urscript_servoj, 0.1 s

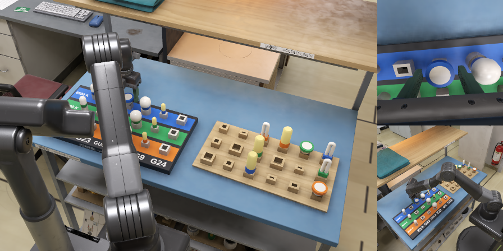R joints -35 60 56 0 64 35, 634 320 936, 0 0 -100, 0 -100 0, 64. Torso joints 527. Base. Camera -411 -335 1997, 66 25 -71, 36 -93 1
servoj([-0.6081, 1.0534, 0.9710, -0.0012, 1.1125, 0.6131])
rq_move(108)
set_torso([0.527])
set_base([0.000, 0.000, 0.0000])

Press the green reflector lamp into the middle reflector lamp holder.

servoj([-0.6105, 1.0517, 0.9706, -0.0046, 1.1189, 0.6172])
set_base([0.000, 0.000, -0.0002])
